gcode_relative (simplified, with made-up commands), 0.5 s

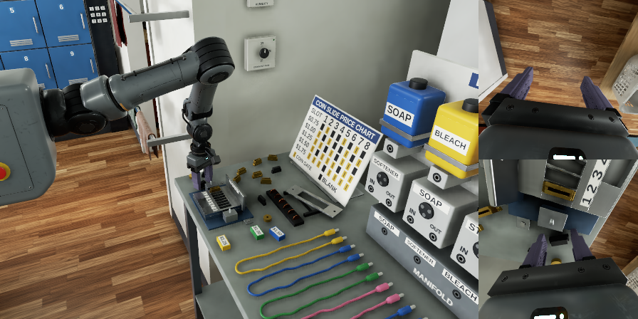R 183 -575 25, 0 0 -100, -48 88 0, 47. L 579 58 34, 0 0 -100, 0 100 0, 94. Base. Camera -916 -289 786, 80 -31 -51, -37 -93 -1

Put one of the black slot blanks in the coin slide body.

T1 G91 G1 X0.3 Y0.1 Z2.4 A0.0 B0.0 C0.0 S0.0
